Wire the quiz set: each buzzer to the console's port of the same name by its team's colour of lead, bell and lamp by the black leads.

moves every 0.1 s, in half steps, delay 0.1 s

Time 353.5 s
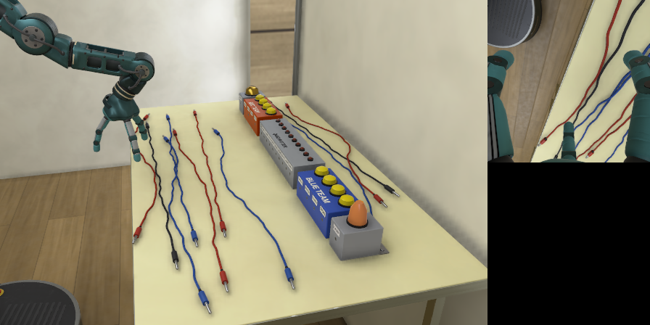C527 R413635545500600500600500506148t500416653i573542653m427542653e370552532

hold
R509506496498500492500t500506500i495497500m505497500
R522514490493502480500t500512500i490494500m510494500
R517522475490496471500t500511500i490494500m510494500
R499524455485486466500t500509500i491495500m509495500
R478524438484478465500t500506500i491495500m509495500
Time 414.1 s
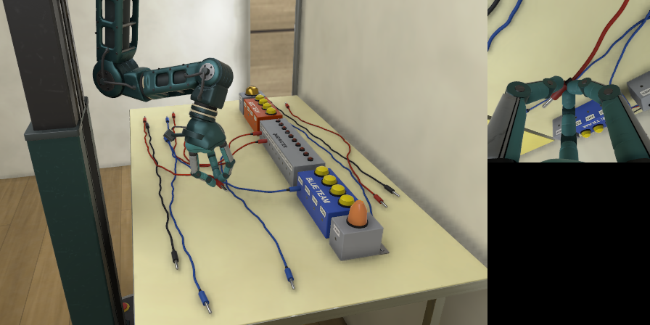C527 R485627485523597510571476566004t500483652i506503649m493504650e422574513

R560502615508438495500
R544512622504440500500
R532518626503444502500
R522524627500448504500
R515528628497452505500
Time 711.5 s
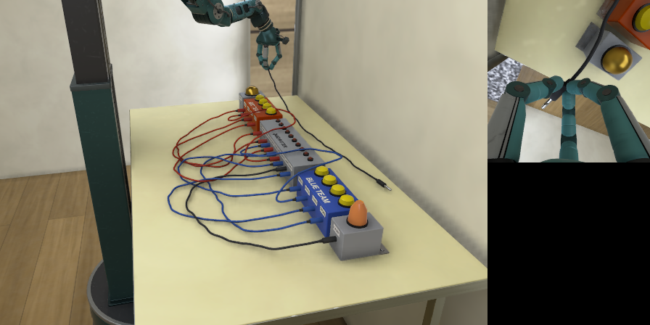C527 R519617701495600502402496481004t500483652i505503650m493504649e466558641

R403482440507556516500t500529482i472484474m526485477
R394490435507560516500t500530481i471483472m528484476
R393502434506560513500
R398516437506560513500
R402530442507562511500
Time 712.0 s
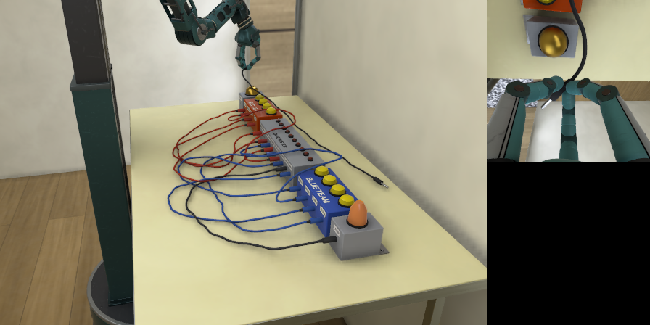C527 R497614687488598513405485526004t500483652i504502650m493504649e453570629

R416548450506562510500
R430564458504562509500
R451582473502560508500
R469594486502558508500t500528483i473485475m525485478
R490592501500550507500t500524487i478487482m520488484
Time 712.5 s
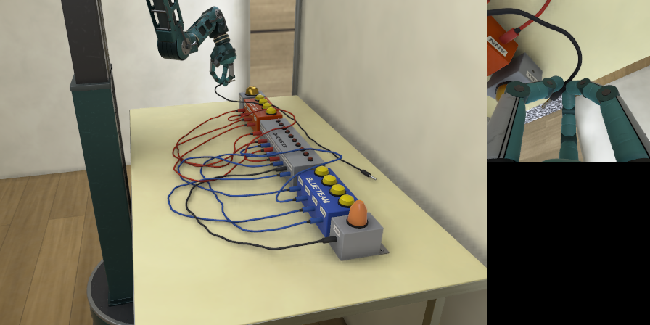C527 R476630675492596525437475574003t500483652i504502650m493504649e442578614

R506580510499540506500t500527485i475486478m523487481
R515562514500528504500t500529482i472484474m526485477
R514546511501518503500t500531481i471483472m528484475
R508524507
R502506501500504500500
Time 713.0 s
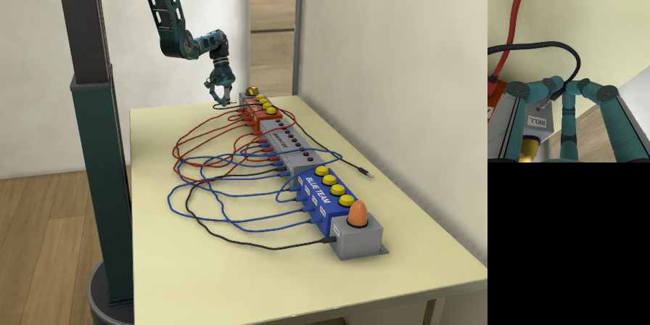C527 R477647677495596527461473588003t500483652i504502650m493504649e444576618

R500498500t500526485i476486479m522487481
Rt500523488i480488484m519489486
hold
R502500501500498500500i479488483
R510500503500496500500m519489485
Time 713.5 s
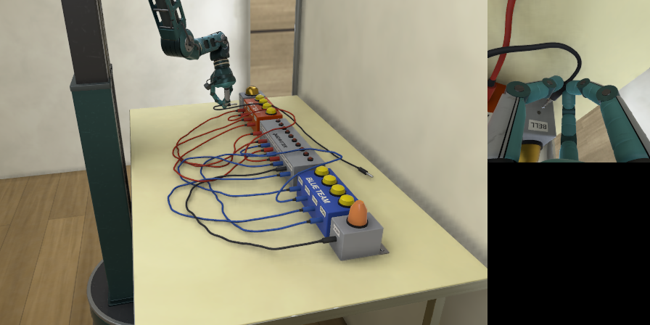C527 R477648677496596527463473589004t500482652i504503650m493504649e445576619

R516500505501494498500
R518500506
R514500504
R516500505
R514500504
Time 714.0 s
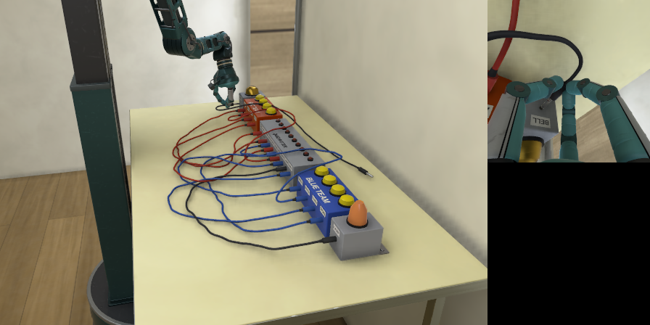C527 R481648679495596527460473587004t500482652i504502650m493504649e446575621

R511500502
hold
hold
hold
R503500502502502489500
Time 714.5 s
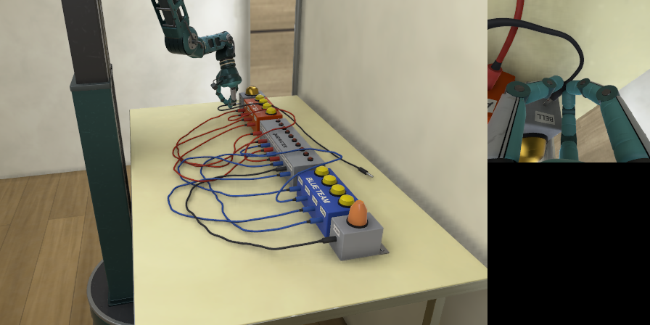C527 R483648679496596527460473587004t500482652i504502650m493504649e448575622

R508500502506506478500
R511498504507508472500
R518496506507508472500t500526485i476486479m522487482
R523496509506508474500t500529483i473485476m525485478
R526496511506506478500t500531480i471483472m528484475
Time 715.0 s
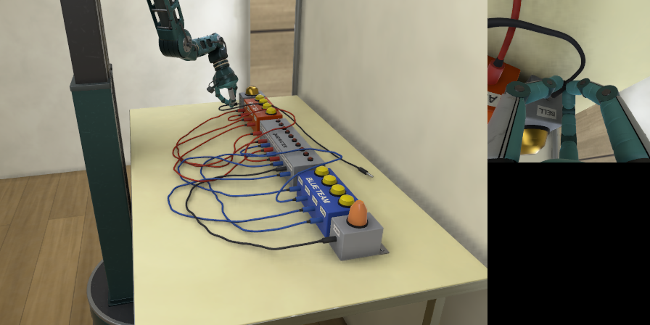C527 R485648680515594531459477588004t500482653i504502650m493504649e444576618

R527494514506506482500
R534492518505504484500
R540490519
R546490520
R547494519504502498500t500528483i470483472m525486477
